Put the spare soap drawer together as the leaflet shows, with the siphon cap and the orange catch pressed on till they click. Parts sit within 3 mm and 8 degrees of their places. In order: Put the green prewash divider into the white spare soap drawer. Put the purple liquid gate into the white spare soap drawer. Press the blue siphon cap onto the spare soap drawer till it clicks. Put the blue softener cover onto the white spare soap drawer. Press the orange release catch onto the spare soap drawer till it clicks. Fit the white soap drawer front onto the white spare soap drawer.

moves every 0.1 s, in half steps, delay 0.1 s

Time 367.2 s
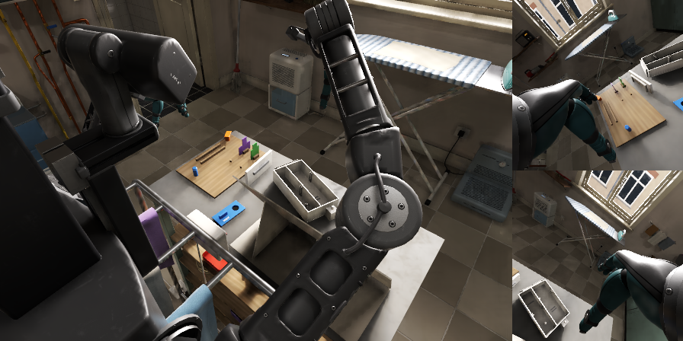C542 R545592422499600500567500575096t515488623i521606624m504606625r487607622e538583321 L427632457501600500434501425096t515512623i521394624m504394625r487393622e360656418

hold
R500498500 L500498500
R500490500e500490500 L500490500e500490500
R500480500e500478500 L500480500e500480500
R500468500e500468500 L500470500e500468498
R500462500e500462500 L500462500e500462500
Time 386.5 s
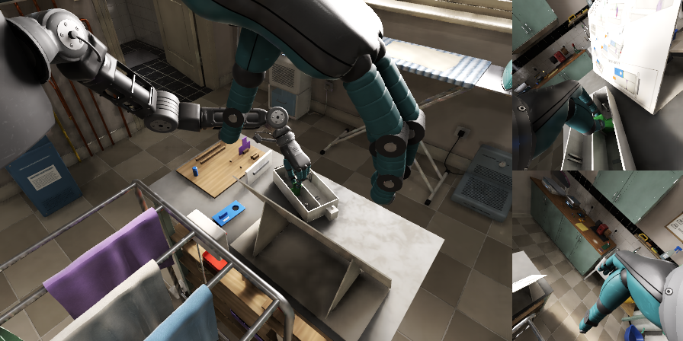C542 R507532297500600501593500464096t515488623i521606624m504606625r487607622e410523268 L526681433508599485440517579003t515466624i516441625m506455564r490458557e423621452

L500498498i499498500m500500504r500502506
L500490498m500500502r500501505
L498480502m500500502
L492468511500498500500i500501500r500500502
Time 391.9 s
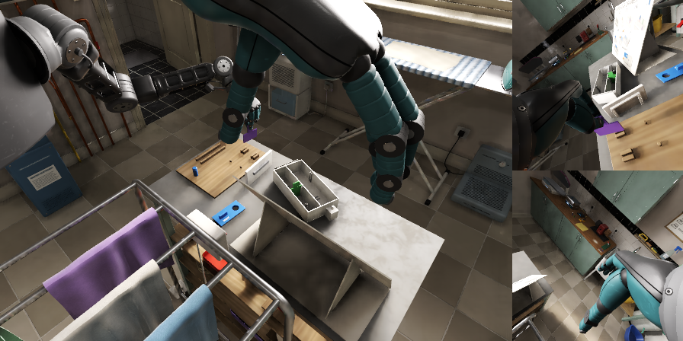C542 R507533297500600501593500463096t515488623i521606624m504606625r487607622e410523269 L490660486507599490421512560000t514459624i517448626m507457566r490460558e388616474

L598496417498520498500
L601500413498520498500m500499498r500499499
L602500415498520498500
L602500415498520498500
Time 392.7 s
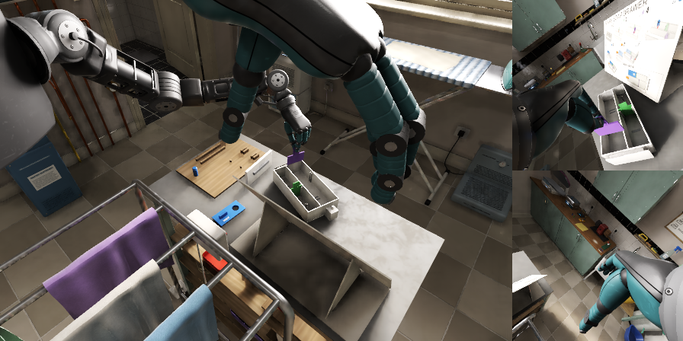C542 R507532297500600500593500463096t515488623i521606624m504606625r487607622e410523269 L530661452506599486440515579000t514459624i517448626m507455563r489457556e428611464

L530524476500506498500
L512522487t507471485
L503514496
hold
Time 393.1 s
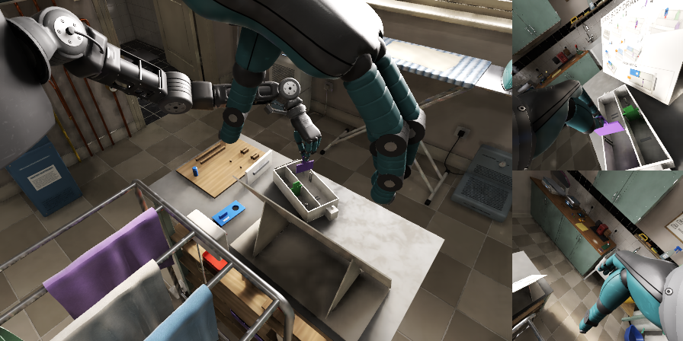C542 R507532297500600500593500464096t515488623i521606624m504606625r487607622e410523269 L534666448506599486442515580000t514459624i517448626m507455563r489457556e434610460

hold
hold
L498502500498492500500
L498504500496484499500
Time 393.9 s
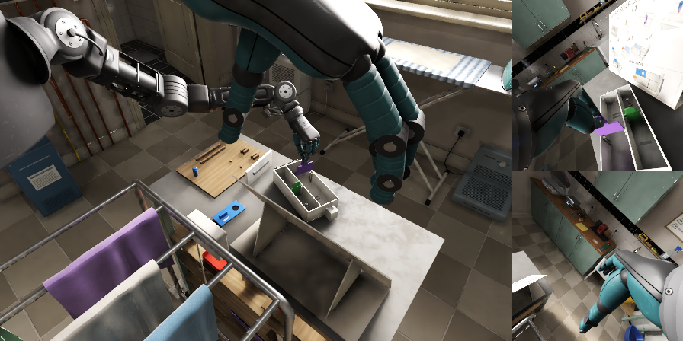C542 R507532297500600501593500464096t515488623i521606624m504606625r487607622e410523269 L534667448509598484434518573000t514459624i517448626m507455563r489457556e430613460

L500500500500500500500
Lt508471486
hold
hold
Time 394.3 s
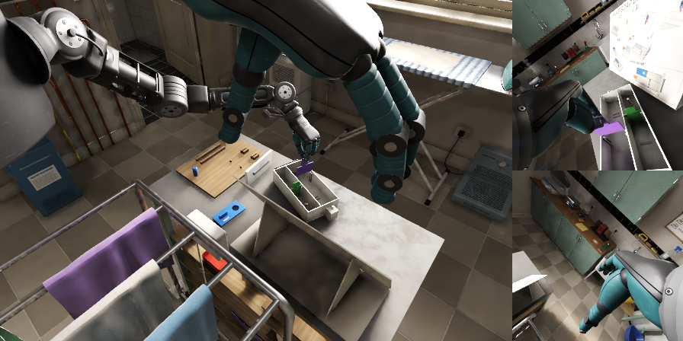C542 R507532297500600501593500464096t515488623i521606624m504606625r487607622e410523269 L534667448509598484434518573000t515459624i517448626m507455563r489457556e430613460

L500502500
L502506500
L502510498
L500512498
L500512500
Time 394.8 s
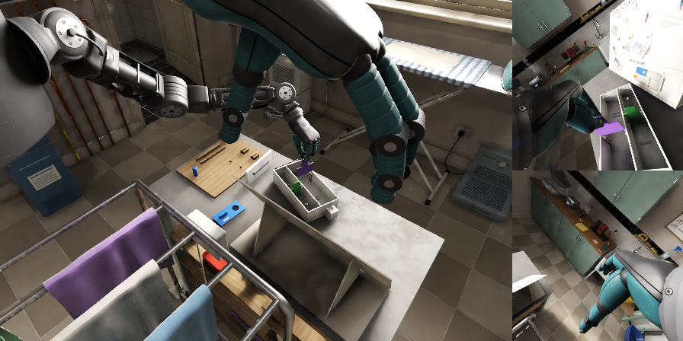C542 R507532297500600501593500463096t515488623i521606624m504606625r487607622e410523269 L534668448509598484434518573000t515459624i517448626m507455563r489457556e430613459

L500512500
L500512500
L500512500
L500512500
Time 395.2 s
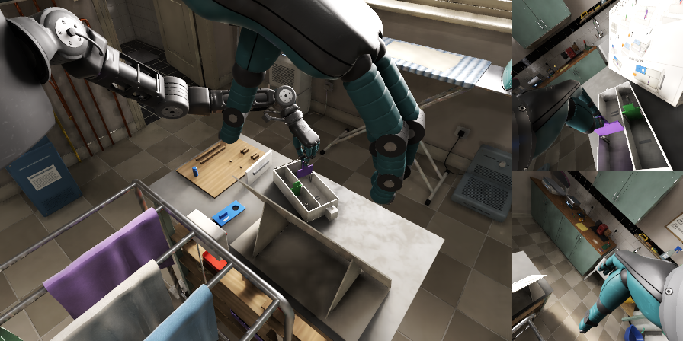C542 R507532297500600501593500464096t515488623i521606624m504606625r487607622e410523269 L534671448509598484434518573000t515459624i517448626m507455563r489457556e431613458

L500510500
L498512500
L500512500
L500512500
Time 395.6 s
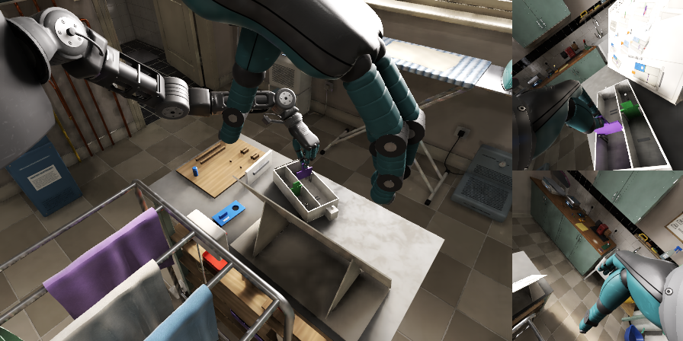C542 R507532297500600501593500464096t515488623i521606624m504606625r487607622e410523269 L534673448509598484434518573000t515459624i517448626m507455563r489457556e431613457

L500512500
L500512500
L500512500
L500512500
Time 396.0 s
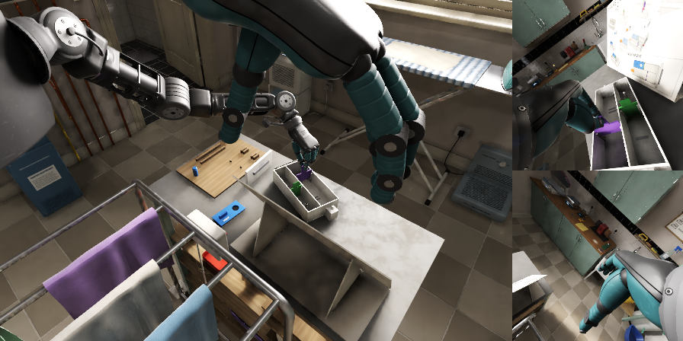C542 R507532297500600501593500464096t515488623i521606624m504606625r487607622e410523269 L534676448509598484435518573000t515459624i517448626m507455563r489457556e432613457

L500512500
L500512500
L500512500
L500512500
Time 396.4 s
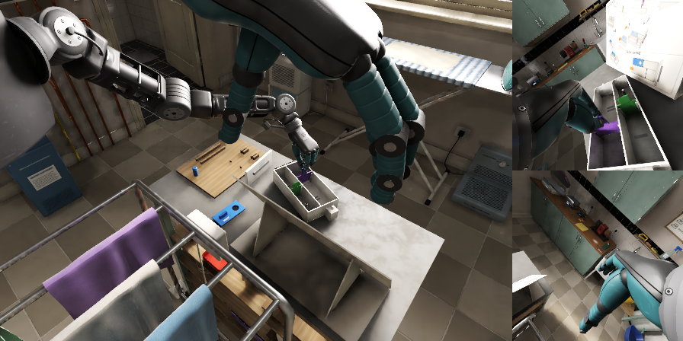C542 R507532297500600501593500464096t515488623i521606624m504606625r487607622e410523269 L534678448509598484434518573000t515459624i517448626m507455563r489457556e433613456

L500510500
L500508502
L500506500
L500502500
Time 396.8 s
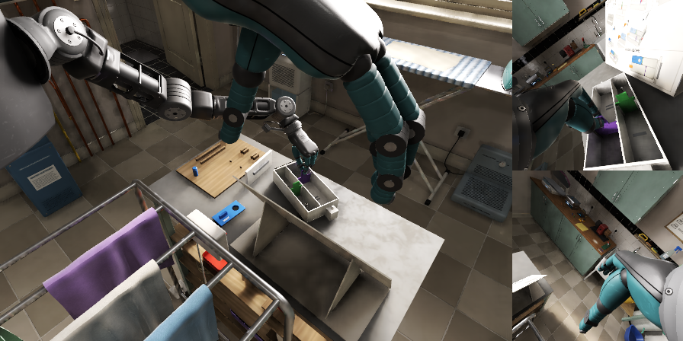C542 R507532297500600501593500464096t515488623i521606624m504606625r487607622e410523269 L534680448509598484435518573000t515459624i517448626m507455563r489457556e434613455

hold
hold
L500500500t505483493i503517492
Lt500498500i500502500
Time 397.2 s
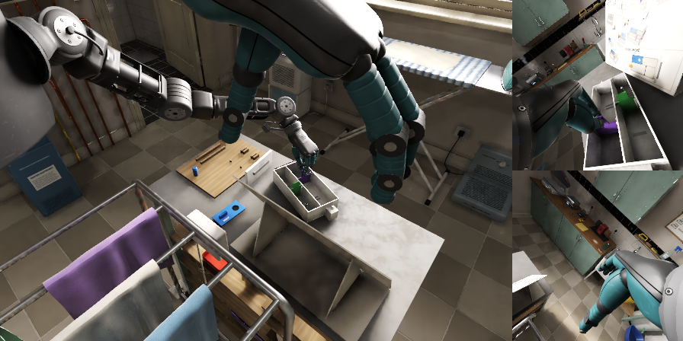C542 R507532297500600501593500464096t515488623i521606624m504606625r487607622e410523269 L534680448509598484434518573000t515459624i517448626m507455563r489457556e434613455

Lt500502500i499498500
Lt499504500i498497500
Lt500509500i498490499m500501502r500501502
Lt501516499i498476499m500501506r500501505
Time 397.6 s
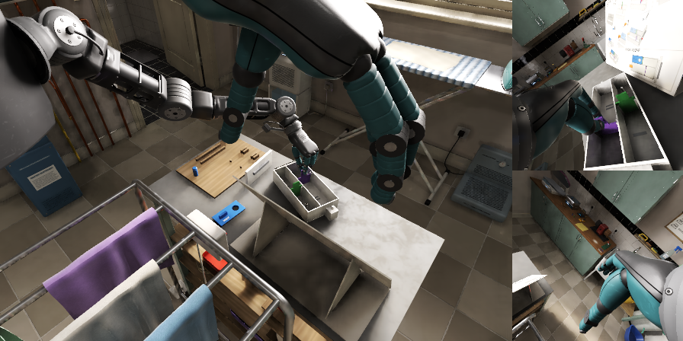C542 R507532297500600501593500463096t515488623i521606624m504606625r487607622e410523269 L534680448509598484434518573000t514465624i516445626m507455563r489458556e434613455

Lt501513500i498481498r501503506
L500496500t501506500i500492499r501502506
L500488500i500502500m500500506r500501505
L496478499500502500500
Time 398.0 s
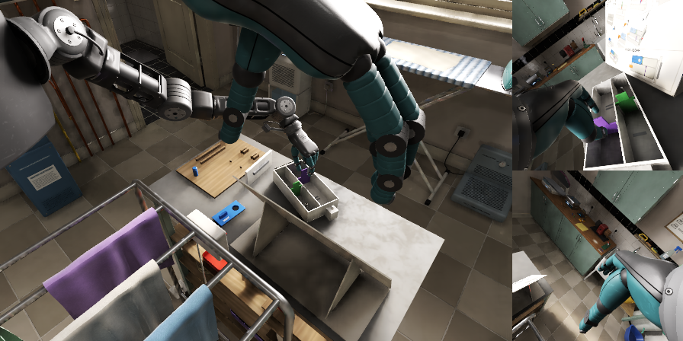C542 R507532297500600501593500463096t515488623i521606624m504606625r487607622e410523269 L534679448509598484434518573018t515476624i515429625m507456570r490460564e433613455

L484468496500508500500t500499500m500500502
L467462491502518502500m500500502r500500501
L439466486502534502500
L414474480502548500500
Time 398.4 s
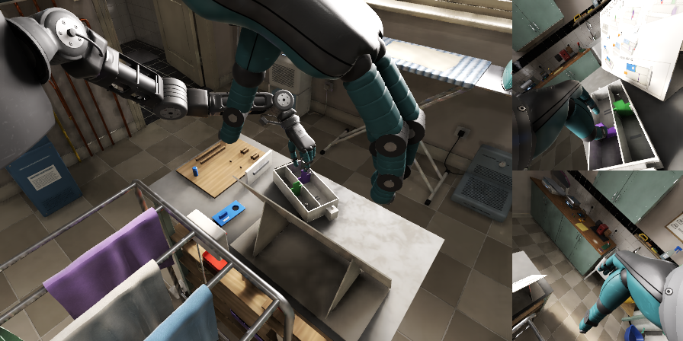C542 R507532297500600501593500464096t515488623i521606624m504606625r487607622e410523269 L527672446506599484444516581017t515475624i515430625m507457574r490460566e427614460

L390486477504562501500
L374496479506570501500
L369500486504576501500
L366500494504578501500
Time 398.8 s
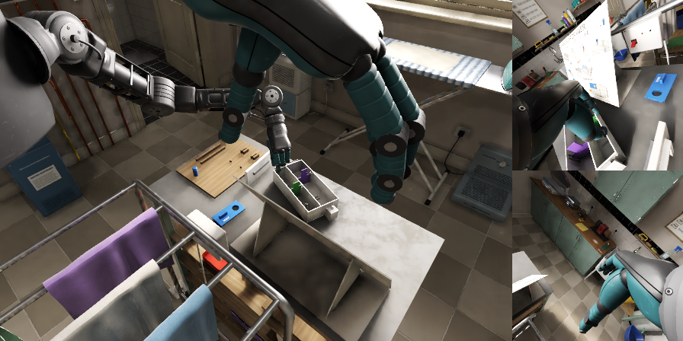C542 R507532297500600501593500464096t515488623i521606624m504606625r487607622e410523269 L502671443500599487488513598017t515475624i515430625m507457574r490460566e415616467

L366500504504578501500
L365500512504578501500
L368500522504578501500e447468551
L369500530502578498500e450444568
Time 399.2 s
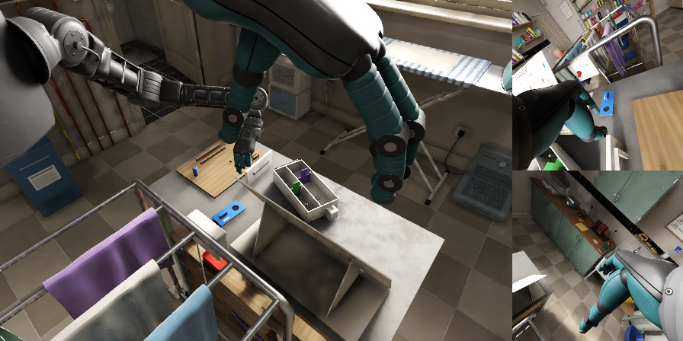C542 R507532297500600501593500464096t515488623i521606624m504606625r487607622e410523269 L475670445496600493542508591017t515475624i515431625m507457574r490460566e404612477

L371502541502578498500e455418579
L374502549502576498500e454420568
L384506551500570498500e451436548
L396514548500562498500
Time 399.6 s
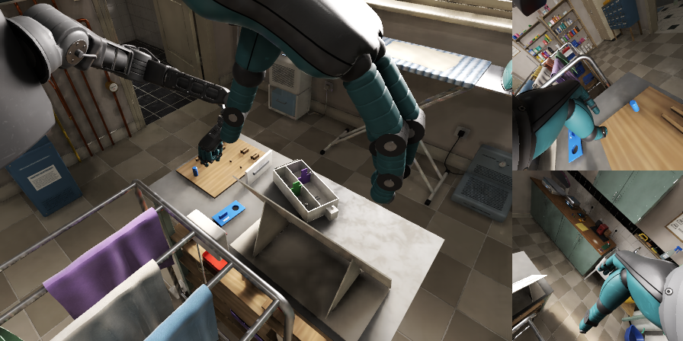C542 R507532297500600501593500464096t515488623i521606624m504606625r487607622e410523268 L449671454496600497582505557017t515475624i515431625m507457574r490460566e393597490

L419522543500550498500
L443528533500536498500
L469528518500520500500
L487524508
